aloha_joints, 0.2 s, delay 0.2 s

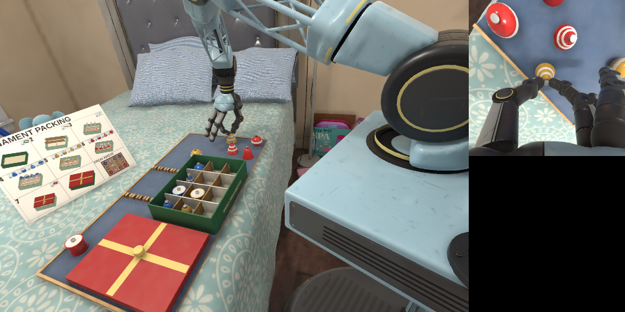R joints -10 61 -40 90 -126 -51 51, 769 -188 76, 2 7 -100, 26 96 7, 6, tips 0 -17 175, 30 104 173, 0 13 178, -30 100 174. Torso joints 473. Base. Camera 9 462 570, 64 -55 -54, -70 -70 -12
[-0.176, 1.067, -0.707, 1.578, -2.196, -0.882, 0.895, 0.04, 0.000, -0.017, 0.175, 0.030, 0.104, 0.173, 0.000, 0.013, 0.178, -0.030, 0.100, 0.174, 0.473, 0.000, 0.000, 0.000]

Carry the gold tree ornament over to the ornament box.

[-0.174, 1.063, -0.704, 1.578, -2.202, -0.882, 0.899, 0.00, 0.000, -0.008, 0.172, 0.030, 0.101, 0.174, 0.000, 0.000, 0.172, -0.030, 0.095, 0.176, 0.474, 0.000, 0.000, 0.000]
